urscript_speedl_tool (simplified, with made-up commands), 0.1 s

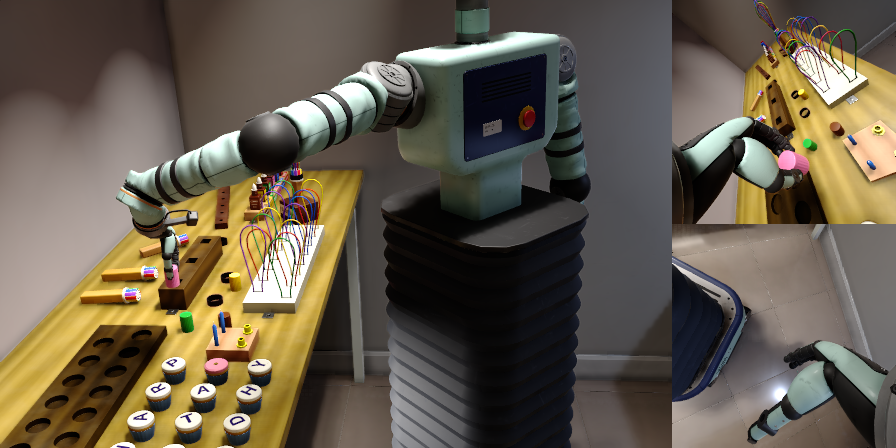R 487 1033 1698, 20 70 -69, -16 71 68, 81, tips 13 -10 103, 18 89 104, 3 90 105. L -352 588 1271, 2 100 -9, 13 -9 -99, 20, tips 13 -22 104, 20 -54 106, 5 -55 105. Base. Camera 1588, -2 37 93, 100 6 0

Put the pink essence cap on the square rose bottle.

right: speedl(in_tool([0.000, 0.000, 0.000, 0.00, 0.00, 0.00]), a=5)
right: rq_move(0)
right: set_thumb([0.000, 0.000, 0.000])
right: set_index([0.000, 0.000, 0.000])
right: set_middle([0.000, 0.000, 0.000])
left: speedl(in_tool([0.053, -0.020, -0.102, 0.05, 0.10, -1.46]), a=5)
left: rq_move(241)
left: set_thumb([0.001, -0.023, -0.007])
left: set_index([0.000, 0.014, -0.005])
left: set_middle([0.000, 0.010, -0.005])
set_base([0.000, 0.000, 0.00])
